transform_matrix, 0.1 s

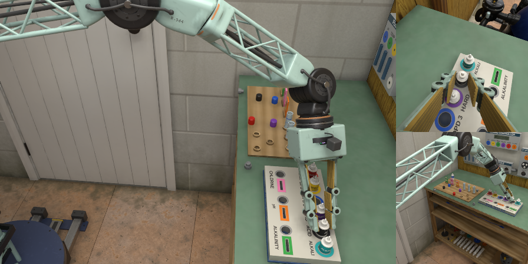R 1133 -75 64, 16 -55 -82, -96 -27 -1, 32. Camera 887 -667 821, -9 76 -64, 99 11 0
matrix: 0.220 -0.962 0.164 1.133 -0.788 -0.274 -0.551 -0.075 0.575 -0.008 -0.818 0.064; gripper: 0.032

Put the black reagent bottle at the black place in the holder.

matrix: 0.221 -0.962 0.162 1.133 -0.788 -0.274 -0.552 -0.075 0.575 -0.006 -0.818 0.064; gripper: 0.042
